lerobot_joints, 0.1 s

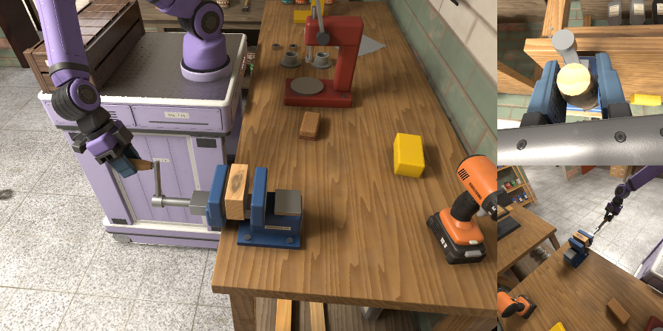R joints 137 47 45 105 -4 34 -102, 173 -681 1025, 47 -16 -87, 0 98 -18, 30. Camera 526 -1232 1584, -9 71 -69, 99 10 -2
{"j1.pos": 136.5, "j2.pos": 47.1, "j3.pos": 45.5, "j4.pos": 105.4, "j5.pos": -3.8, "j6.pos": 34.4, "j7.pos": -102.2, "grip.pos": 32}

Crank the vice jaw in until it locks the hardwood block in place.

{"j1.pos": 129.9, "j2.pos": 52.4, "j3.pos": 43.0, "j4.pos": 91.8, "j5.pos": -4.9, "j6.pos": 39.8, "j7.pos": -100.9, "grip.pos": 28}
